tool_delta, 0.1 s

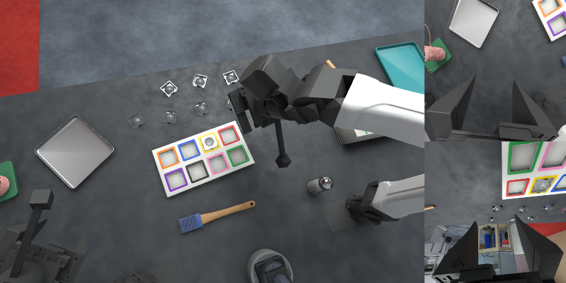R 134 537 242, -19 86 47, -89 5 -45, 75. L -260 474 -22, -15 94 32, 91 26 -32, 75. Camera 644, 4 95 31, 100 -4 0

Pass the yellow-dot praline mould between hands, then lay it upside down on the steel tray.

R504542512504496502500
